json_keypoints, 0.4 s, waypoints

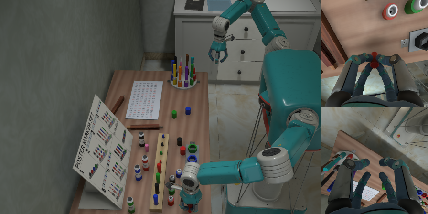R 344 -321 222, 0 0 -100, 20 98 0, 32, tips 0 -22 123, 22 0 123, 0 23 123, -22 0 123. L 468 489 77, 0 0 -100, 53 -85 0, 12, tips 0 13 123, 13 0 123, 0 -12 122, -12 0 123. Base. Camera 481 1178 1259, 9 -73 -68, -100 -9 -4
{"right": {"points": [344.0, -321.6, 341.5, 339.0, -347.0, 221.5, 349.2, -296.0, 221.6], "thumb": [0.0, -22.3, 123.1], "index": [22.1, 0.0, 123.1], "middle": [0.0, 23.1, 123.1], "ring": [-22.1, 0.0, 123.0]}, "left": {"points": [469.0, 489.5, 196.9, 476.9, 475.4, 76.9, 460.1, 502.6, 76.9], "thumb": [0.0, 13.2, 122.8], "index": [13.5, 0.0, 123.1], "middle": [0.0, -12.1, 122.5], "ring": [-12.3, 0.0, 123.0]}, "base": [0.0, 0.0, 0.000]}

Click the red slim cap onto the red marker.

{"right": {"points": [343.9, -321.7, 341.5, 339.0, -347.0, 221.4, 349.2, -296.2, 221.5], "thumb": [0.0, -21.4, 122.4], "index": [21.5, 0.0, 122.8], "middle": [0.0, 23.7, 123.1], "ring": [-21.6, 0.0, 122.7]}, "left": {"points": [468.6, 420.8, 261.0, 473.1, 411.8, 141.0, 462.6, 428.8, 141.0], "thumb": [0.0, -8.2, 108.4], "index": [-18.0, 0.0, 100.6], "middle": [0.0, 14.7, 102.7], "ring": [18.1, 0.0, 100.5]}}
